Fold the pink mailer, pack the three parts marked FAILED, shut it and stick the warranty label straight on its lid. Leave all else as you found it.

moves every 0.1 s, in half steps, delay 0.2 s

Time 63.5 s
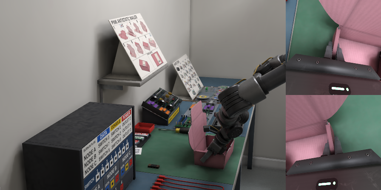C514 R586689728448582522539500592009e659602762 L567686679446581522538500592009e584594608

hold
L496504502502498501503
hold
L496506502
L497510500
L498516499
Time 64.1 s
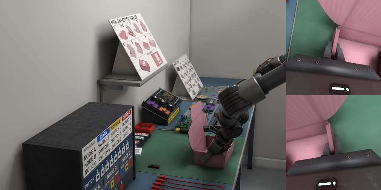C514 R586689727448582522539500592009e659602762 L567686679446581522538500592012e584594608

L500522500
L500526500
L501528498e505508516
L501530498
L500530497
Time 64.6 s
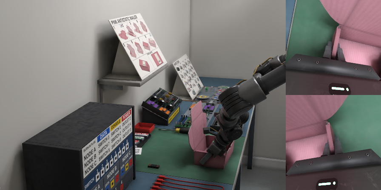C514 R586689727447582522539500592009e659602762 L566688679445581523538499593013e585595609

L498528499
hold
L498524499
L498514499
L498504499501498506494
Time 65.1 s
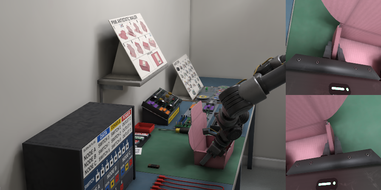C514 R586689727448582522539500592009e659603762 L567689679447582522538499593013e585595610

L497502500
L497502500
hold
L498504503501500506500
hold
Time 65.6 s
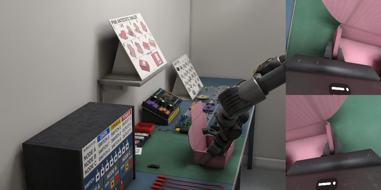C514 R586689727447582522539500592009e659603762 L567689679447582522538500593009e585595609

L498504503502500504497
hold
hold
R500502497500498500515 L498504503502498504515
hold
hold
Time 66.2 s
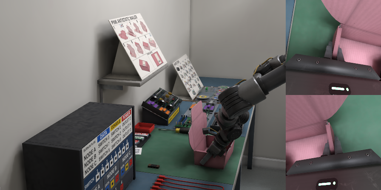C514 R586688727447582522539500592009e659602762 L567689679447582522538500592009e585595609

hold
R500500500500500500500 L502502501499500502500
R511482498498502493500 L511482498496502495500
R521458496495502486500 L521456496492504484500e490484487
R529432492494502475500e500498500 L528428493487502475500e486474499
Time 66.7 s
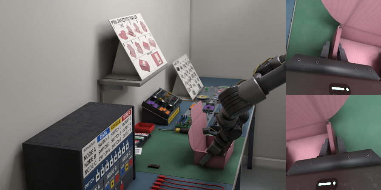C514 R586688727448582522538500592024e659602762 L566688679446582522538500593024e585595609

R531420489493502467500e476486479 L530416490480500470500e484466521
R523430480495502471500e462482464 L531430499483500477500e488472536
R509456469e465486461 L528456513
R503490467 L523490520
R500506477501500498500 L515504516498498499500
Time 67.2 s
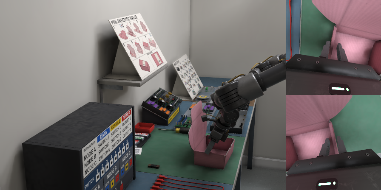C514 R592674724464592517539498592024e656601761 L573673678463592513540503592024e582589611

R503518490 L510518507
R501524496 L503522502
R501526498 L500526500
R500532500 L500530500
R500536500 L500532500
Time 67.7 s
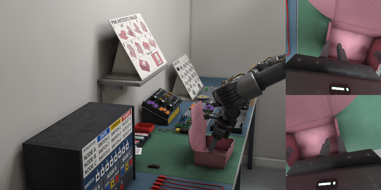C514 R592674719467592518539496592024e654601756 L576674681464593511539504592024e583590616

hold
R502534501
hold
hold
hold
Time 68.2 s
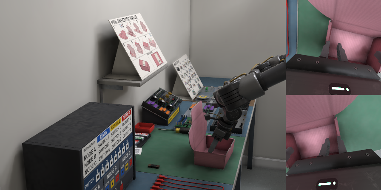C514 R592674719465592520540495592025e654601755 L576675681462592511539505592024e584591617

L498526496
hold
hold
hold
R507492520488500509505 L484468481512498501506
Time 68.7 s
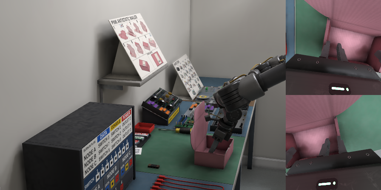C514 R592675719466592520539495592024e654602755 L577677681463592511540504592023e584592617

R515458544480502520510 L476434462525498504511
R528446582479502527500e591488639 L461426425531496509500e477460342
R545456617482504527514e616478651 L457454387528496509509e498464310
R541474614482502527500e632474640 L453476389531498509500e522470309
R531486619482502527500e635472617 L440488397531498509503e540474325
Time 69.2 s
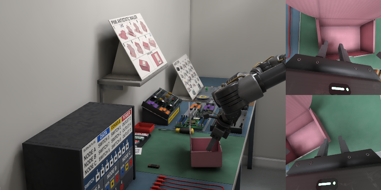C514 R594669727457589512540507591035e663601769 L573668675462589523538492592034e581589600

R517496603487502523500e614476584 L438494416527498508500
R506496578490500517500 L450496440521500506500
R503500542494500511500 L471498465
R500498517498500506503
L500500497
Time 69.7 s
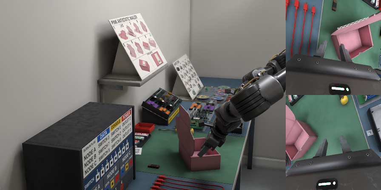C514 R602665751440580503538526589040e691596794 L560665653457580542538474589042e587582564

hold
R500502500
hold
L500500500
hold
hold
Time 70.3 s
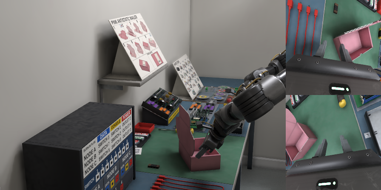C514 R602665753438579502538527589043e693595795 L559665651456579543538473588042e588582561

hold
hold
R503498500 L502500501
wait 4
B502500500
B505500500
R500502500498500499500 L500502500 B506500500
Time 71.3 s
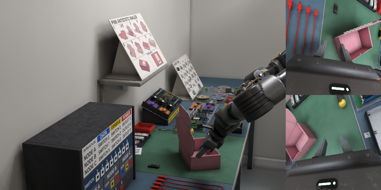C514 R602665753438579502538527589043e694595795 L559664651456579543538473588042e588582561

B504500500
hold
hold
B501500500
hold
